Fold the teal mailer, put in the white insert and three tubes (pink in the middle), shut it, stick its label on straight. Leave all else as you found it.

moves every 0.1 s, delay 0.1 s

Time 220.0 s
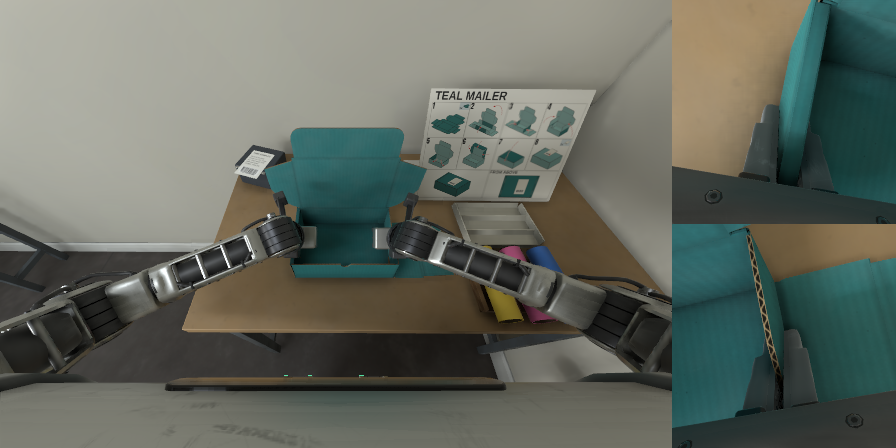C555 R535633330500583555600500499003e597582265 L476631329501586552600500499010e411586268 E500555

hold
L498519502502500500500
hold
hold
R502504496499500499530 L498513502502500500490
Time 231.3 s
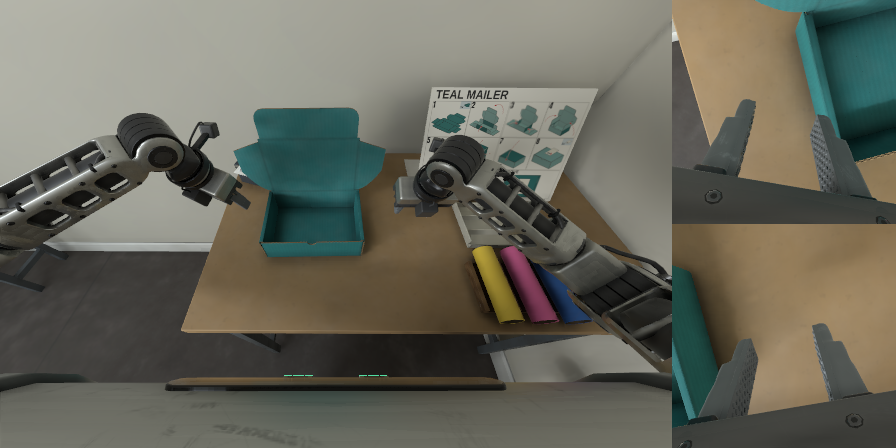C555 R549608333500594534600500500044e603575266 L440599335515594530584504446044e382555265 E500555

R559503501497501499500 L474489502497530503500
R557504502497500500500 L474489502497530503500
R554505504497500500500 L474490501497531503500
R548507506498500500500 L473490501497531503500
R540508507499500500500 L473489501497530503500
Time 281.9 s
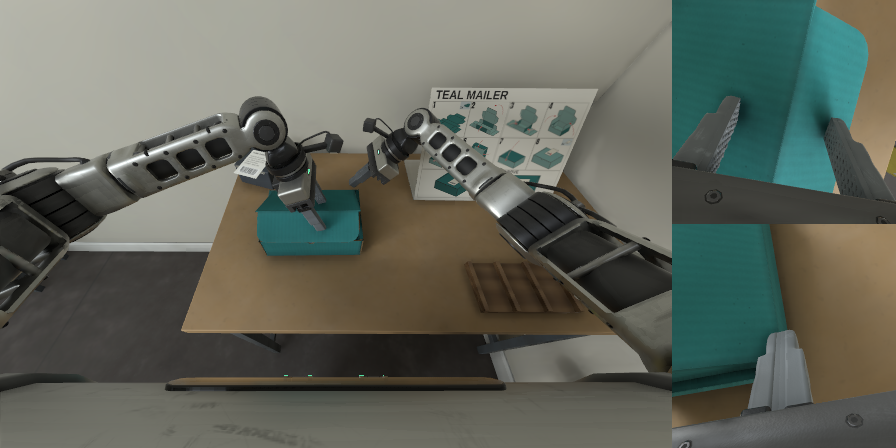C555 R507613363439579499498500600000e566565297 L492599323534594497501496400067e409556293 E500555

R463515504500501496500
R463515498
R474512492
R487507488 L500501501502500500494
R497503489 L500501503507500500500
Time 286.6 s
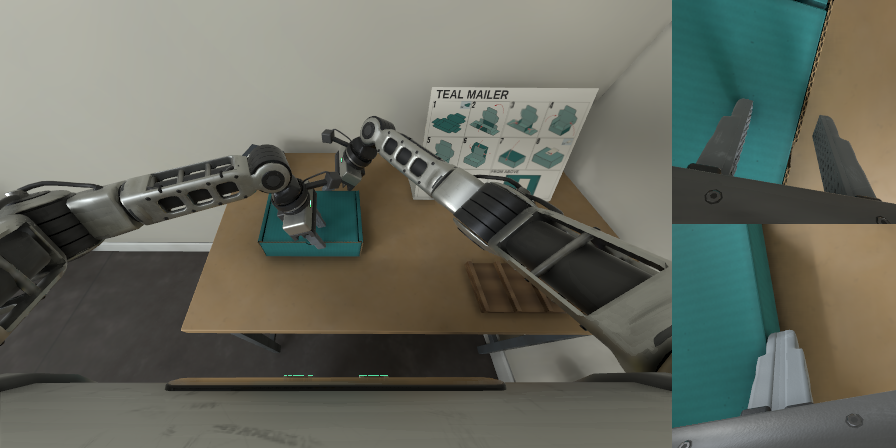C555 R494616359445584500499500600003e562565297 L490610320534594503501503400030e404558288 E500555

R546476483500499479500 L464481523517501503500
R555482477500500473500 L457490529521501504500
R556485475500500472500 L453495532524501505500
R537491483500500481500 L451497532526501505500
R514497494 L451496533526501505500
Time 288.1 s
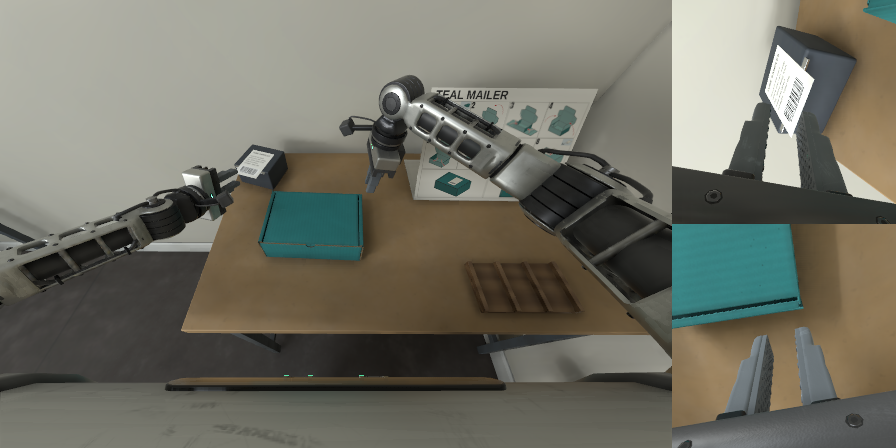C555 R521604349486599500499500600019e578558297 L434605360528529591495596471022e383568250 E500555

L496508507512502498500e538553474
L495508506509501499500e553558474
L492511505508500499500e566555479
L492517507508499499500
L497518509508500499500
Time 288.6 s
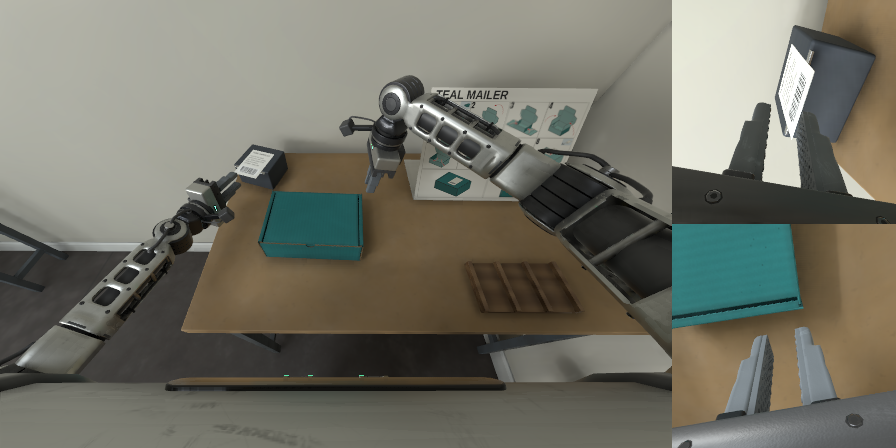C555 R521605349486599500499500600019e578558297 L431610363531511594498599490022e412595240 E500555

L501512507
L501503503
L500499501
hold
hold
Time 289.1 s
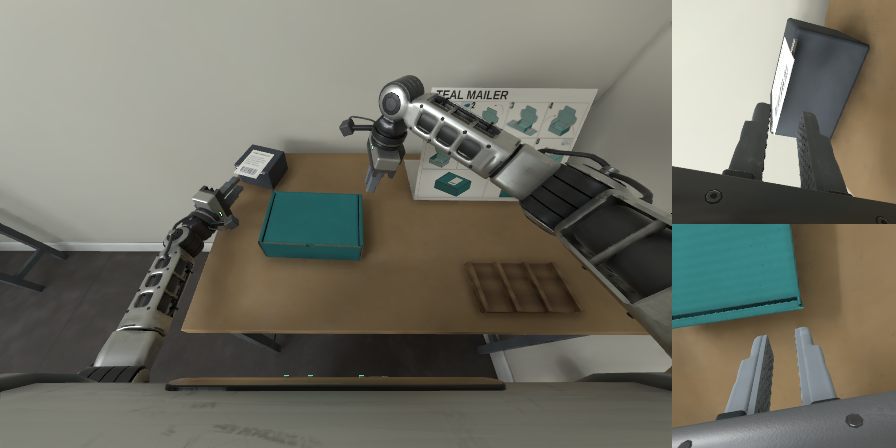C555 R521604349486599500499500600019e578558297 L431615365531506595498600495022e420598242 E500555

hold
hold
L500499500
hold
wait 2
L503501514
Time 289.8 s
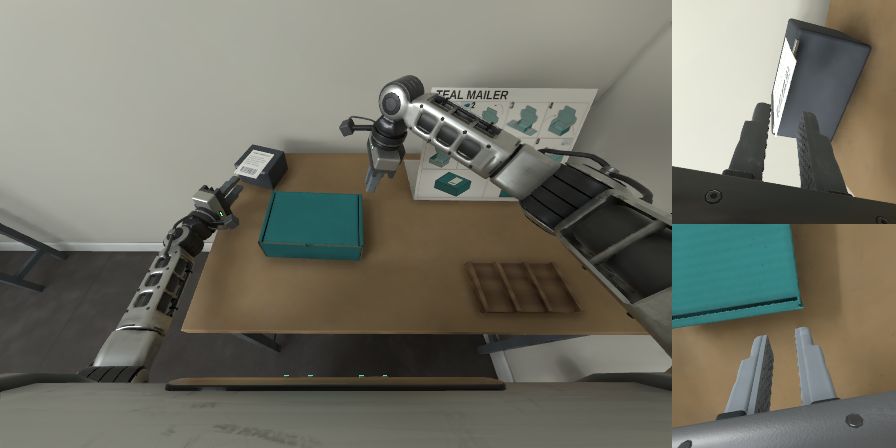C555 R521605349486599500499500600019e578558297 L431614365531506595498600495022e420598242 E500555

L507501527500501500500
L509501529
L507502522
L504501511
hold
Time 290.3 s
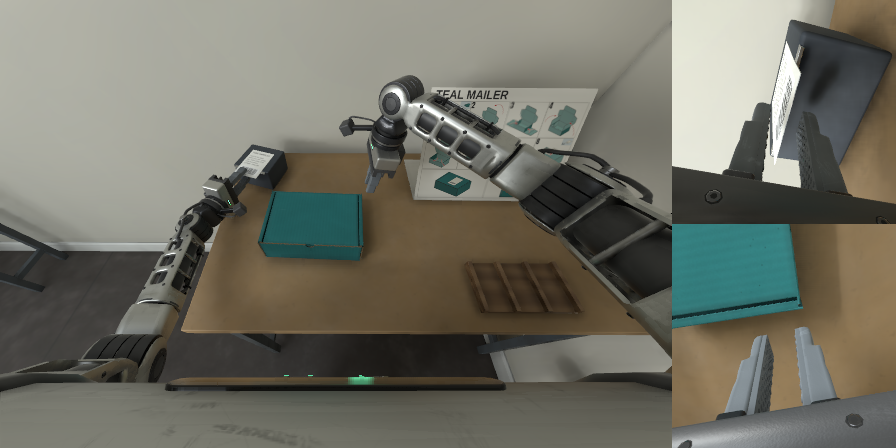C555 R521605349486599500499500600019e578558297 L434615377532505595498600495022e424597254 E500555

hold
L499500500500500500478
hold
hold
hold
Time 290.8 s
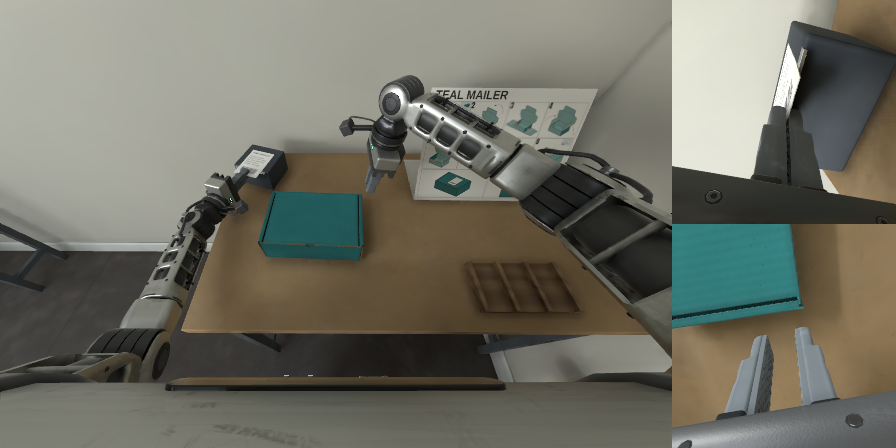C555 R521604349486599500499500600019e578558297 L434615377532505595498600495000e424597254 E500555

hold
hold
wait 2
L499496500
L498489498
L496478494
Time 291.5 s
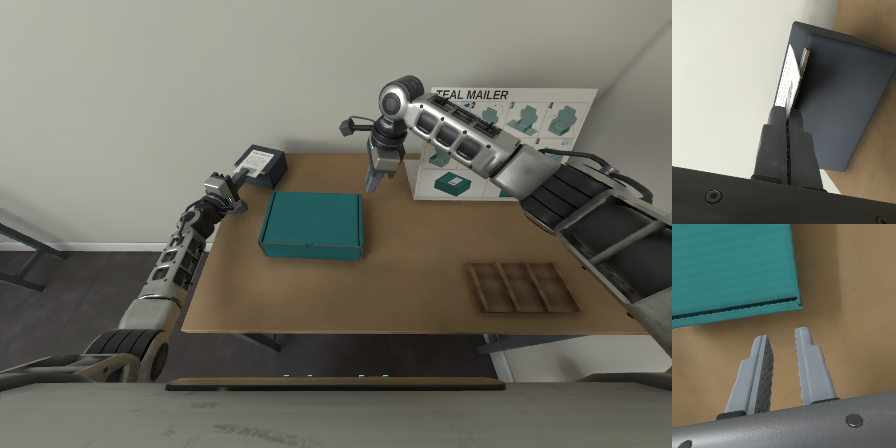C555 R521605349486599500499500600019e578558297 L434612377532505595498600495000e422596253 E500555

L497471487
L506469481500499500500
L516470475
L525473471500498500500e437457496
L530481467498496500500e450456505
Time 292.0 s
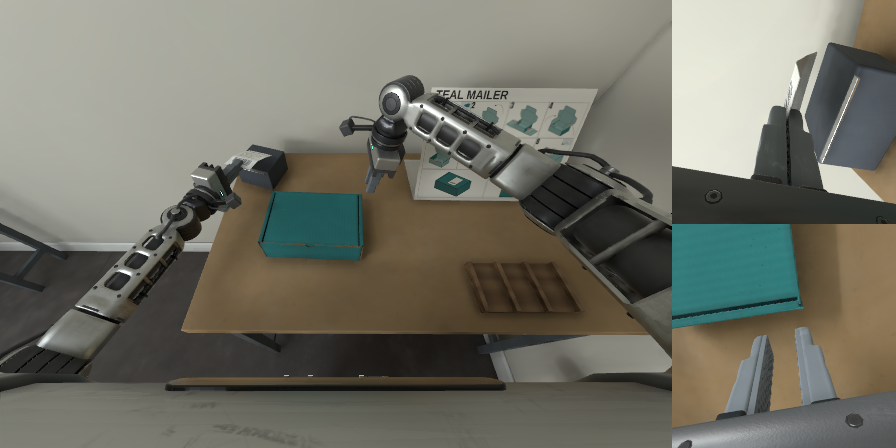C555 R521604349486599500499500600019e578558297 L440597366530506595498600495000e396584247 E500555

L535492465495494500500
L540497466494493501500
L543499467494493502500
L544499467494493502500
L544499468495493501500
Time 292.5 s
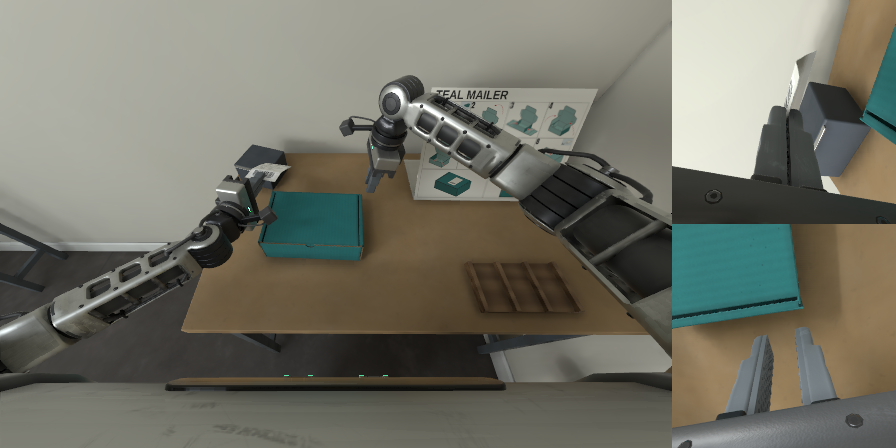C555 R521605349486599500499500600019e578558297 L461595347518516597497599484000e394581249 E500555

L543499468495493501500
L542500469495493501500
L542502470495493501500e544527500
L540506475496494501500
L538512481
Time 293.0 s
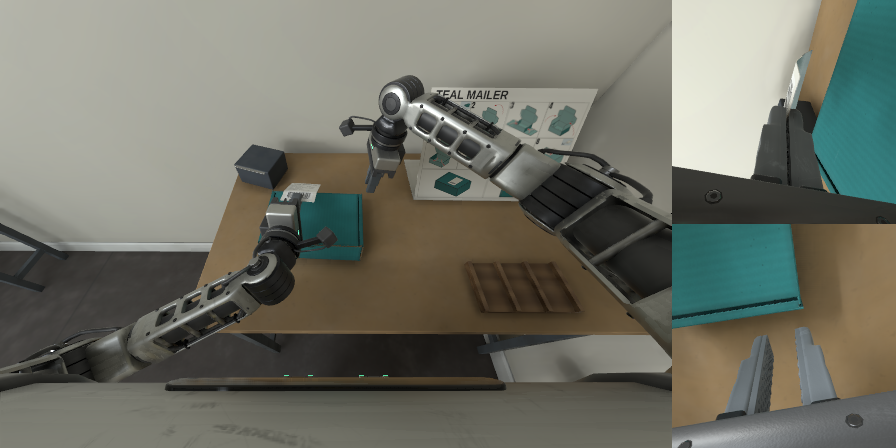C555 R521604349486599500499500600019e578558297 L483595331506525597498597475000e415595249 E500555

L530513487499498500500
L515507494
L504502499
hold
L500500500
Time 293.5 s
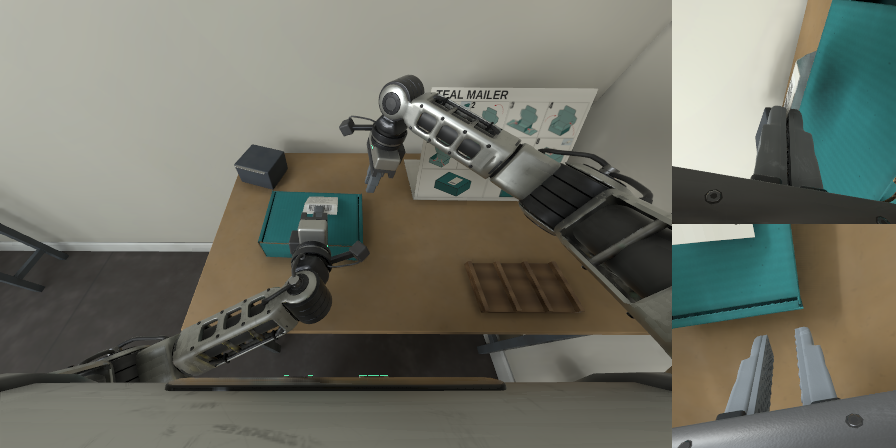C555 R521604349486599500499500600019e578558297 L491599327504526597499597474000e423599247 E500555

R490501497500501500500 L500506499
R468502491500502500500 L501517497
R451504486500503500500 L501524496
R447506486500503500500 L501522495
R451509488500503500500 L501517496
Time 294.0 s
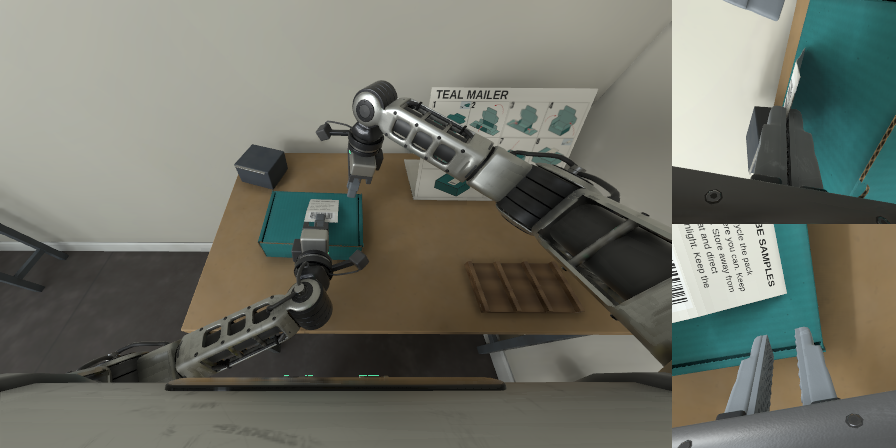C555 R503606344486599500502500600019e567560299 L492607326504526597499597474000e423599244 E500555

R456513491 L500511497
R466516495500501500500 L499508498
R483517498 L500506499
R496514500 L501505499
R501509500
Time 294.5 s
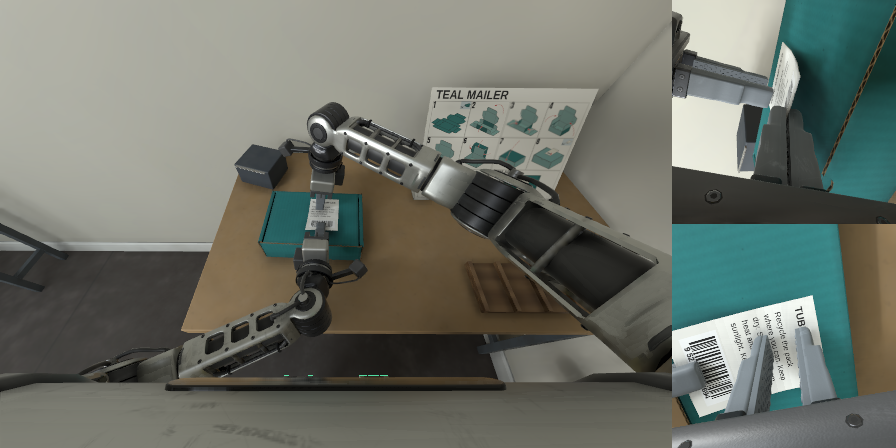C555 R489614342487599500505500600019e555563299 L492611325504526597499597474000e423599243 E500555

R501506500
R500506500
R500506500
Re502499500
hold
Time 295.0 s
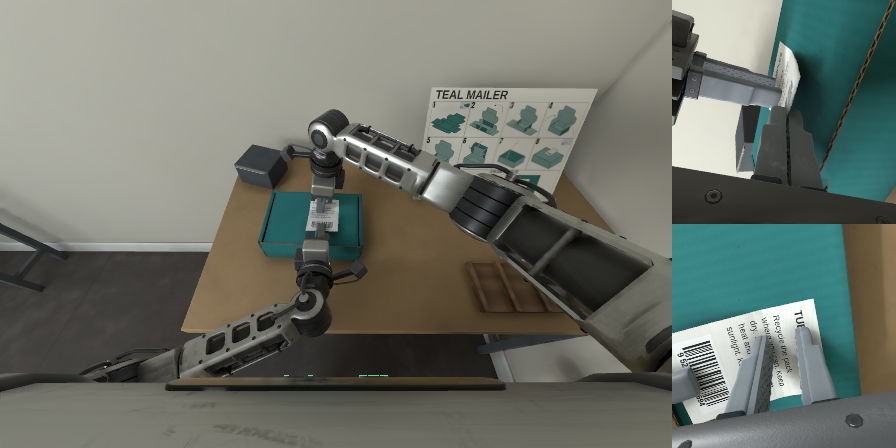C555 R489615342486599500504500600020e555563299 L492612325504526597499597474000e423599243 E500555

hold
Le498499504
Le495497509
Le494496514
L500500500500500500513e493495516
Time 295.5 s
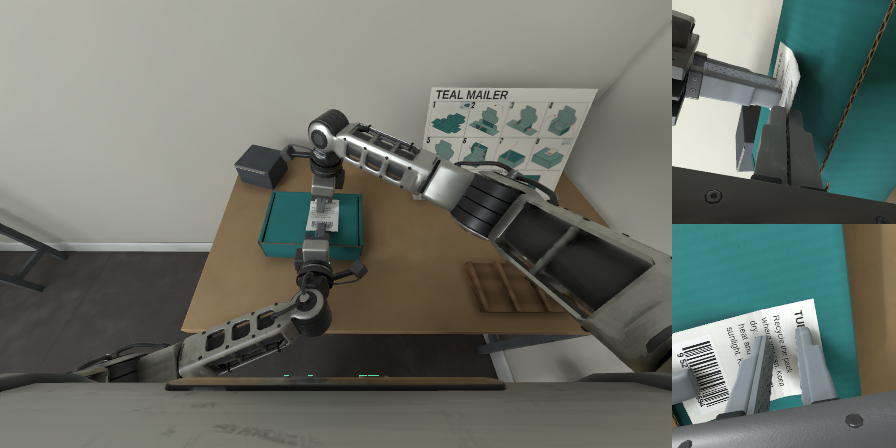C555 R489615342487599500504500600020e555563299 L492612325504526597499597474000e422598247 E500555

L500499500
L500498500
L500498500
L500497500
L499497494
